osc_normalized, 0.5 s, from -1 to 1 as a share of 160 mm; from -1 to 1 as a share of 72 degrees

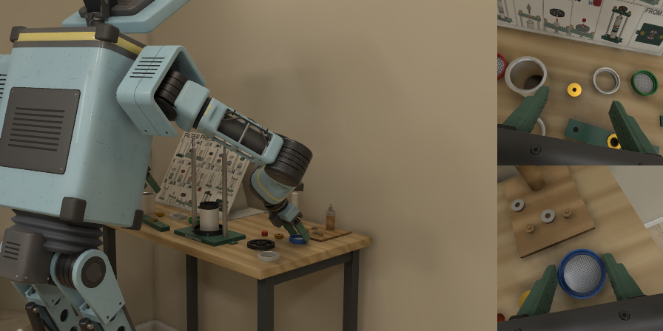R 539 -344 28, 55 -26 -79, -42 -91 0, 58. L 532 236 113, 58 -19 -79, -32 -95 0, 78. Base. Camera -1219 -1277 570, 83 53 -16, 54 -84 0

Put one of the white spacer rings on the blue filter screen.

[-0.327, 0.304, 0.323, 0.002, -0.002, 0.055, 0.11, -0.135, 0.432, -0.170, -0.002, 0.007, -0.194, -0.42, 0.000, 0.000, 0.000]
